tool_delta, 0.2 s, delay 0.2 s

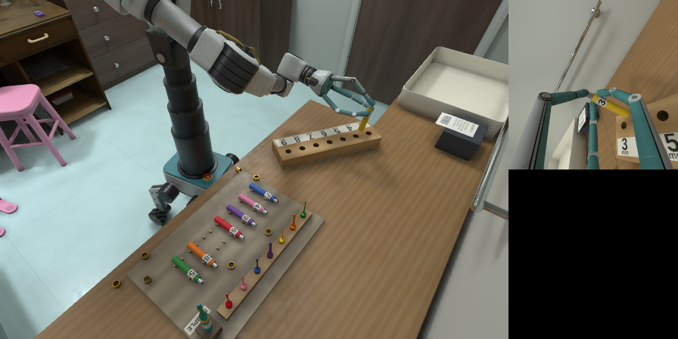R 340 560 760, 76 12 -64, -9 99 7, 18, tips 0 -17 200, 13 7 201, -13 7 201. Base. Camera 724, -1 74 67, 100 1 0

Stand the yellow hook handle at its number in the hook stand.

R462513506513499500485t500504499i488496496m512497496 B500500500
